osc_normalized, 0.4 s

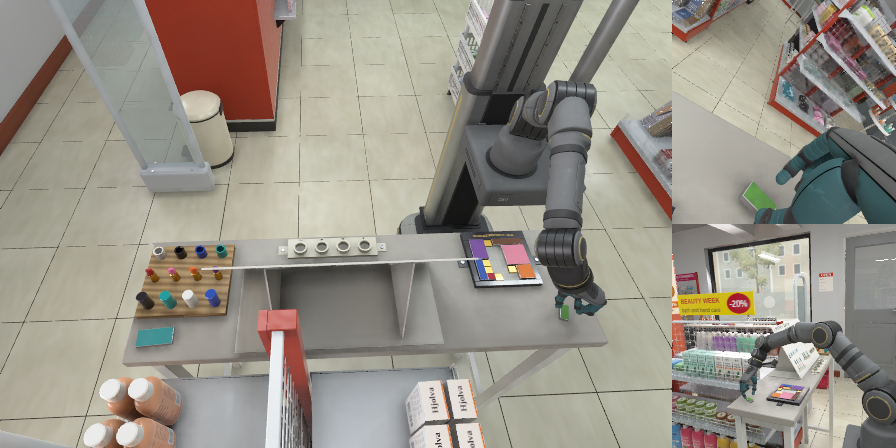R 561 -55 891, 0 -1 -100, 37 93 -1, 16, tips 12 20 104, 12 59 105, 6 37 62. Base. Camera 879 -552 1631, -59 2 -81, 3 100 1

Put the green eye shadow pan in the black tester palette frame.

[0.001, 0.000, -0.116, 0.000, 0.000, 0.000, 0.60, 0.000, 0.000, 0.000, 0.000, 0.000, 0.000, 0.000, 0.000, 0.000, 0.000, 0.000, 0.000]
